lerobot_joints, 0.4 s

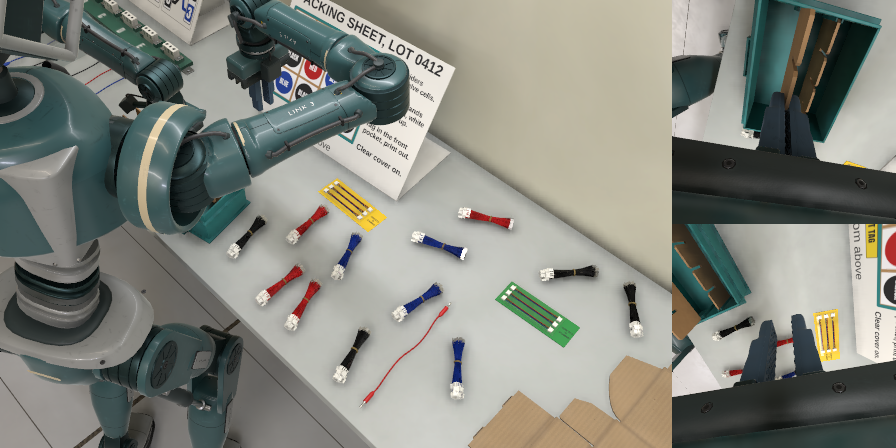R joints 99 51 -97 115 -85 88 2, 412 -200 225, 0 0 -100, 87 -49 0, 16. L joints 87 1 -100 109 84 -81 0, 283 -73 136, 0 -1 -100, 95 -32 0, 2. Torso joints 416. Base. Camera -527 -618 1132, 60 17 -78, 28 -96 0
{"right_j1.pos": 99.4, "right_j2.pos": 51.1, "right_j3.pos": -96.9, "right_j4.pos": 114.6, "right_j5.pos": -84.6, "right_j6.pos": 88.1, "right_j7.pos": 2.1, "right_grip.pos": 15, "left_j1.pos": 86.6, "left_j2.pos": 1.4, "left_j3.pos": -99.7, "left_j4.pos": 109.2, "left_j5.pos": 83.6, "left_j6.pos": -81.5, "left_j7.pos": 0.1, "left_grip.pos": 2, "t1.pos": 415.6, "forward.pos": 0.0, "left.pos": 0.0, "turn_left.pos": 0.0}

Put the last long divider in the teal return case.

{"right_j1.pos": 99.4, "right_j2.pos": 51.1, "right_j3.pos": -96.9, "right_j4.pos": 114.6, "right_j5.pos": -84.6, "right_j6.pos": 88.0, "right_j7.pos": 2.1, "right_grip.pos": 15, "left_j1.pos": 85.8, "left_j2.pos": 1.1, "left_j3.pos": -100.8, "left_j4.pos": 109.0, "left_j5.pos": 82.2, "left_j6.pos": -80.9, "left_j7.pos": 0.5, "left_grip.pos": 0, "t1.pos": 415.6, "forward.pos": -0.1, "left.pos": 0.0, "turn_left.pos": 0.0}
